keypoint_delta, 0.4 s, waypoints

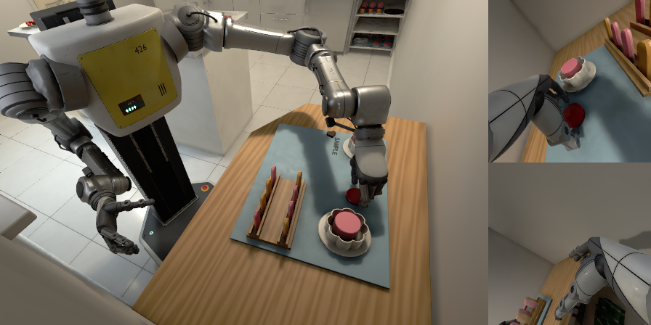R -309 514 311, 99 -4 -12, -11 6 -99, 104, tips 9 -10 133, 25 112 135, 7 113 135, -11 113 131. L 250 542 383, 3 100 -3, 5 3 100, 40, tips 13 -12 129, 16 -89 130, 7 -47 80, -11 -43 71. Base. Camera 1420, -7 72 69, 100 9 0

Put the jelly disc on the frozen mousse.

L500503501499500495500501504t500499499i500501500m500501500r500499500 B500500500
